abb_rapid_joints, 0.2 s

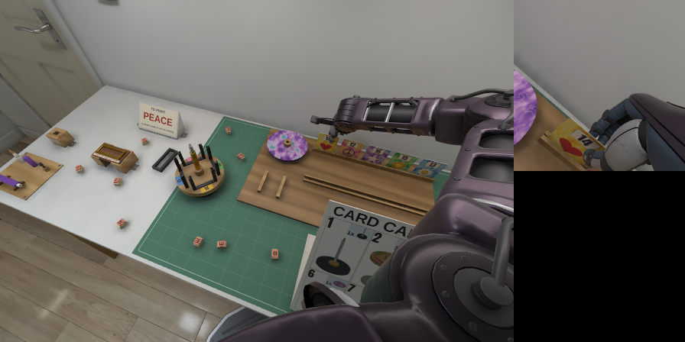R joints 83 74 -113 89 44 -50 88, 481 -479 888, 0 0 -100, 69 -72 0, 7, tips 13 28 104, 20 47 105, 5 48 105, -8 34 56, -18 33 50. Torso joints 714. Base. Head -26 54. Camera 117 -36 1426, 53 -25 -81, -44 -90 0
MoveAbsJ [82.6,73.6,-113.0,88.8,44.2,-49.9,88.3], vmax, fine, tool0;
g_MoveTo 7.2;
Set_thumb [13.1,27.8,104.0];
Set_index [20.3,46.9,105.5];
Set_middle [5.0,48.5,105.1];
Set_ring [-8.1,34.1,55.6];
Set_little [-17.8,32.9,50.1];
Set_torso [714.4];
Set_base [0.0,0.0,0.0];
Set_head [-25.8,53.9];

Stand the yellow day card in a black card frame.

MoveAbsJ [82.5,73.6,-113.0,88.8,44.1,-50.0,88.4], vmax, fine, tool0;
g_MoveTo 0.1;
Set_thumb [12.1,30.9,104.5];
Set_index [20.3,41.9,105.5];
Set_middle [5.0,43.4,105.1];
Set_little [-17.6,32.9,50.2];
Set_base [0.0,0.1,0.0];
Set_head [-25.7,53.8];
